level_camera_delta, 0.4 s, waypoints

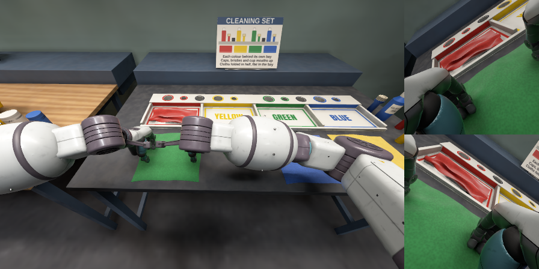R -33 481 367, 0 100 0, 2 0 100, 44, tips 21 26 153, 30 90 155, 6 90 154. L -221 482 368, 0 100 0, -2 0 -100, 44, tips 21 -26 153, 30 -90 155, 5 -91 154. Base. Head 0 46. Camera 502, 0 72 70, 100 0 0

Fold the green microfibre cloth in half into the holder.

R500505500501500500482t501515498i500491499m500496499 L499505500500500500479t502485498i500510498m500505499 E500500
